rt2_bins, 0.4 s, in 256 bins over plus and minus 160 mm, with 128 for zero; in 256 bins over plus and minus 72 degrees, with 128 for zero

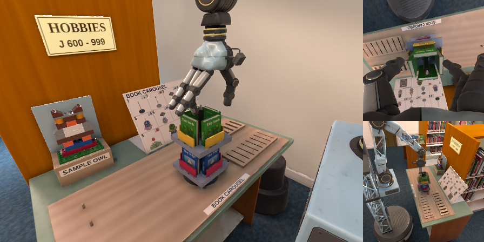R 463 11 306, 1 0 -100, 35 94 1, 98, tips 0 -61 176, 30 125 157, 0 60 178, -30 120 161. Camera 182 450 499, 62 -66 -43, -74 -67 -5

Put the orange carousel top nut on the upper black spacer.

0 144 103 132 128 126 68 135 128 131 128 128 128 128 128 116 128 128 128 128
